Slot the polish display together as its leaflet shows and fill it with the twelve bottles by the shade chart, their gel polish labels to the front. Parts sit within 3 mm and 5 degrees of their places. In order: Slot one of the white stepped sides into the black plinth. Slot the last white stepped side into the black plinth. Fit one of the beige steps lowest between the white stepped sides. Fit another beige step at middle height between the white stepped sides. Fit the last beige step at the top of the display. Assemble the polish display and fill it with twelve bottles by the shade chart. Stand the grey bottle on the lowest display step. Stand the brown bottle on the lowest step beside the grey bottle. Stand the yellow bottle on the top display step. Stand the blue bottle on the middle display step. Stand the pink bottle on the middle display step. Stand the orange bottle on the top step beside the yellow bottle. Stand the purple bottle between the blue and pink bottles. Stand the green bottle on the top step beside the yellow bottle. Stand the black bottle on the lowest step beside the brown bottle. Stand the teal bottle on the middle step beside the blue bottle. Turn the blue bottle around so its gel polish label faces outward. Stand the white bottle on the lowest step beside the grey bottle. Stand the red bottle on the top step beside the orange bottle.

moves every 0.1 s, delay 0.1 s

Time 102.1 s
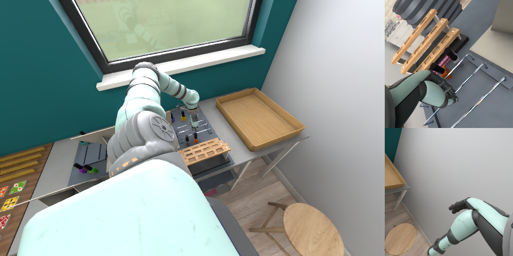C549 R627528248500600500586500551081t513490603i518589604m503590605e599508165 L493655381490596526466473590001t514468605i517454606m503454605e456554357 E560548

Lm501501501
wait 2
L500496499m500500499
L500493499
L499490499m499500499
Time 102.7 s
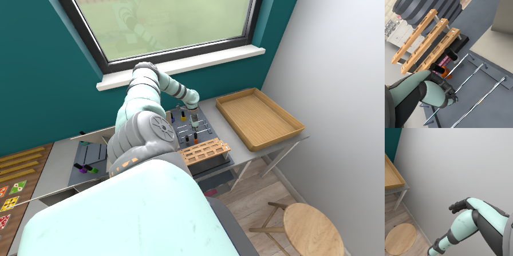C549 R627528248500600500586500551081t513490603i518589604m503590605e599508165 L493654381490596526466473590001t514468605i518454606m504455606e455553357 E560548

L499490498
L500491498
L500492499
L500493499
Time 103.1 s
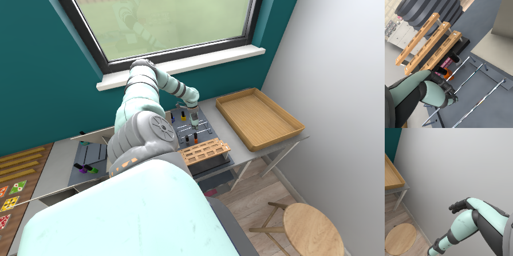C549 R627528248500600500586500551081t513490603i518589604m503590605e599508165 L493651381490596526466472590001t514468605i518454606m503455605e454551357 E560548

L500495499
hold
hold
hold
